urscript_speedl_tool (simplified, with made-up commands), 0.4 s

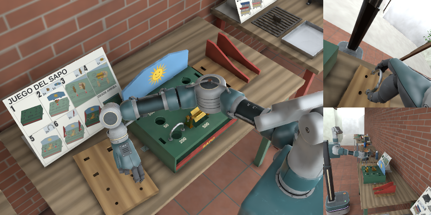R -108 1045 594, 0 100 1, 46 1 -89, 61, tips 14 7 125, 24 89 125, 6 77 125, -10 41 57, -21 40 52. Base. Camera 1152, -1 77 64, 100 1 0

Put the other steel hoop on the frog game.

speedl(in_tool([0.054, -0.019, -0.221, 0.00, 0.01, 0.17]), a=5)
rq_move(133)
set_thumb([0.003, 0.004, 0.000])
set_index([0.000, 0.000, 0.000])
set_middle([0.000, 0.000, 0.000])
set_ring([-0.001, 0.006, -0.003])
set_little([-0.002, 0.004, -0.004])
set_base([0.000, 0.000, 0.000])
